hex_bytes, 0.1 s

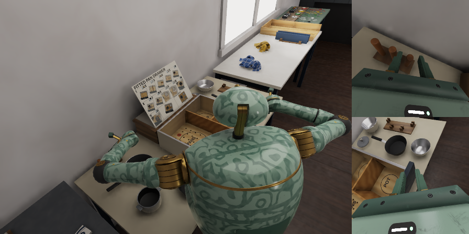R 449 820 1046, 5 69 73, 100 0 -6, 26. L -455 936 886, -70 65 31, 41 0 91, 42. Base. Camera 1768, -5 63 78, 100 8 0

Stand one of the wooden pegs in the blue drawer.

800800800800800800C477C67FF8628008008009E8800800800
